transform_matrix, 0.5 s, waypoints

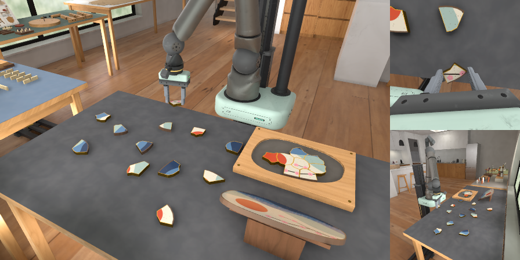R 302 -195 842, 0 0 -100, 24 -97 0, 54. Base. Camera 1115 303 1339, -74 -37 -56, -46 89 1
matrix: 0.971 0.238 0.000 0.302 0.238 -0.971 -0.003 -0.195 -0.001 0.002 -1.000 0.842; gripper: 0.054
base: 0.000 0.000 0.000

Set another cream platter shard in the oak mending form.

matrix: 0.601 0.799 0.001 0.336 0.799 -0.601 0.004 -0.058 0.003 -0.002 -1.000 0.861; gripper: 0.044
